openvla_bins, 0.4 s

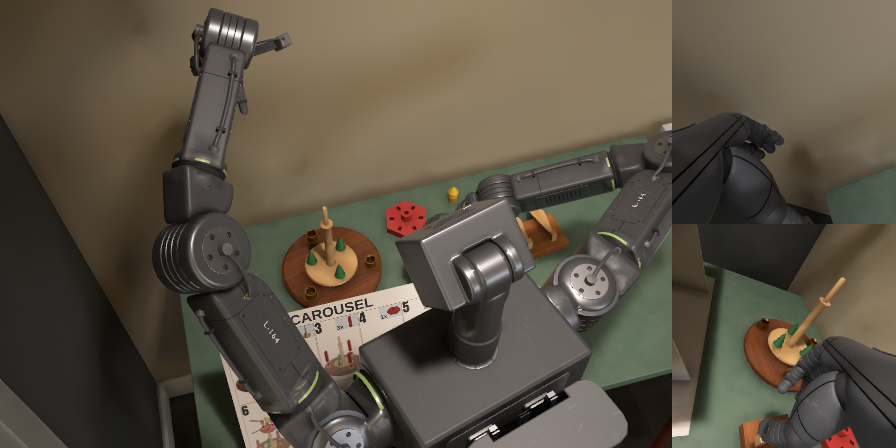R 194 67 1519, 0 72 69, -94 -24 25, 17, tips 13 18 104, 13 59 105, 5 37 62, -8 34 55, -18 33 50. L -166 -213 1226, 6 59 80, 48 69 -54, 81, tips 13 10 103, 18 -89 104, 3 -90 105, -11 -90 102, -24 -88 86. Base. Camera 1439, -6 -59 -80

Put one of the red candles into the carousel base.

165 159 139 147 89 74 58 128 128 128 128 128 128 128 128 128 128 128 128 128 128 128 128 128 128 128 128 128 255 128 128 128 128 128 128 128 128 128 128 128 128 128 128 128 128 128 128
